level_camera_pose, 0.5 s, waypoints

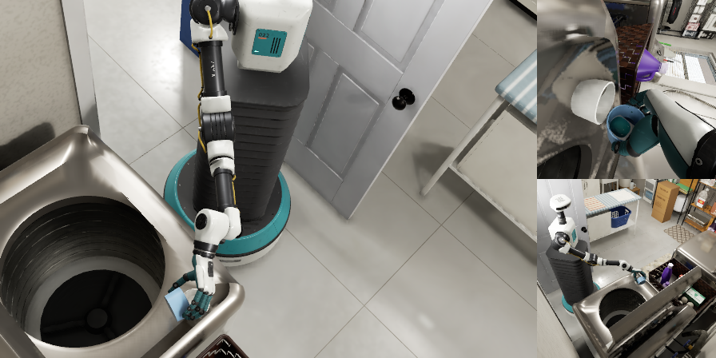R 33 1556 505, -66 53 -52, 62 -1 -79, 69, tips 15 6 125, 21 90 125, 4 89 125, -13 84 122, -27 86 109. Camera 1641, 15 86 50, 99 -17 0
R508889376434553448562499421069t500500500i500500500m500500500r500500500l500500500

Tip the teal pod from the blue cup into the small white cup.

R510889377426535442563504422054t501524498i500488500m500490499r500498500l500501500
